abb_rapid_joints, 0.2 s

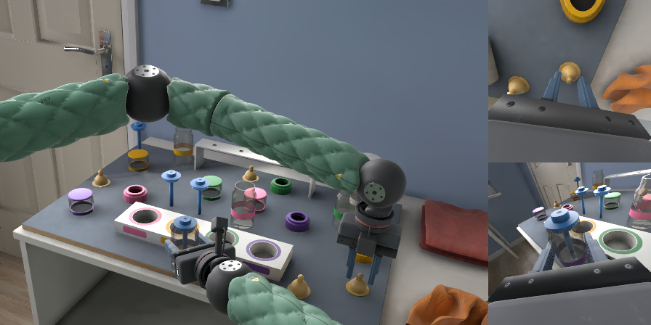R joints 86 55 -107 135 -16 -8 -89, 573 -1 75, 27 94 -22, 96 -27 0, 54. L joints 97 -2 -100 73 -81 82 -83, 793 -282 53, 0 0 -100, 40 -92 0, 32. Torso joints 487. Base. Camera 63 -633 675, 65 61 -45, 71 -70 6
T_ROB_R: MoveAbsJ [86.3,55.4,-107.2,135.2,-16.2,-7.7,-88.8], vmax, fine, tool0;
T_ROB_R: g_MoveTo 54.5;
T_ROB_L: MoveAbsJ [96.7,-2.1,-100.4,72.7,-80.8,81.5,-82.8], vmax, fine, tool0;
T_ROB_L: g_MoveTo 32.0;
Set_torso [487.3];
Set_base [0.0,0.0,0.0];

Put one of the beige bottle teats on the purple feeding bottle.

T_ROB_R: MoveAbsJ [86.5,55.4,-107.4,135.2,-16.2,-7.7,-88.8], vmax, fine, tool0;
T_ROB_R: g_MoveTo 50.0;
T_ROB_L: MoveAbsJ [96.7,-2.1,-100.4,72.7,-80.8,81.6,-82.8], vmax, fine, tool0;
T_ROB_L: g_MoveTo 9.0;
Set_base [0.0,0.1,0.0];
